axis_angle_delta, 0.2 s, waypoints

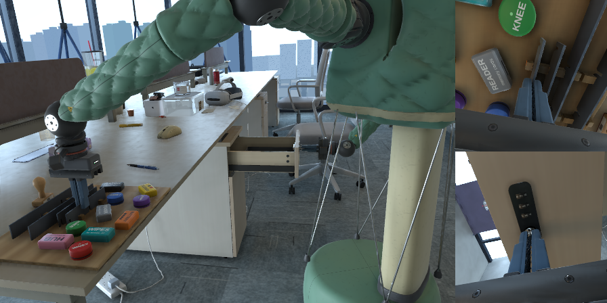R 450 -250 605, 87 49 0, 0 0 -100, 4. L 379 960 791, 0 0 -100, 87 49 0, 2. Base. Camera -412 1295 1140, 64 -71 -29, -75 -66 -5

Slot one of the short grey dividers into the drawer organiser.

right position: -0.1 -0.1 0.0; rotation: -0.57 0.50 0.66 0.2; gripper: 0.0
left position: 0.1 -0.8 3.3; rotation: 0.83 -0.55 0.07 0.2; gripper: 0.0
base: 0.0 0.0 0.0
